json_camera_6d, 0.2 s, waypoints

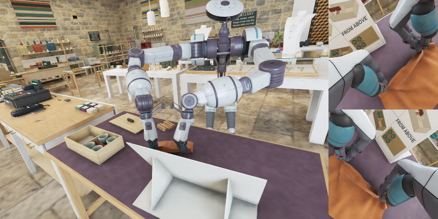R -54 205 917, 9 79 60, 9 60 -80, 0, tips 19 50 153, 30 61 154, 6 60 154. L 103 202 885, 21 79 58, 38 -61 69, 0, tips 19 -52 152, 26 -64 155, 6 -59 154. Base. Camera 1421, -11 -91 -39
{"right": {"position": [-0.054, 0.205, 0.917], "rotation": [0.992, -0.126, 0.015, 0.088, 0.597, -0.797], "gripper": 0.000, "thumb": [0.019, 0.050, 0.153], "index": [0.030, 0.061, 0.154], "middle": [0.006, 0.060, 0.154]}, "left": {"position": [0.103, 0.202, 0.885], "rotation": [-0.900, -0.078, 0.429, 0.383, -0.613, 0.691], "gripper": 0.000, "thumb": [0.019, -0.052, 0.152], "index": [0.026, -0.064, 0.155], "middle": [0.006, -0.059, 0.154]}, "base": [0.000, 0.000, 0.000]}

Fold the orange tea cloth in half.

{"right": {"position": [-0.055, 0.226, 0.909], "rotation": [0.993, -0.118, 0.018, 0.087, 0.613, -0.785], "gripper": 0.000, "thumb": [0.025, 0.079, 0.141], "index": [0.029, 0.044, 0.147], "middle": [0.007, 0.052, 0.150]}, "left": {"position": [0.103, 0.223, 0.876], "rotation": [-0.900, -0.081, 0.428, 0.380, -0.626, 0.681], "gripper": 0.000, "thumb": [0.025, -0.078, 0.141], "index": [0.029, -0.044, 0.146], "middle": [0.007, -0.052, 0.150]}, "base": [0.000, 0.000, 0.000]}
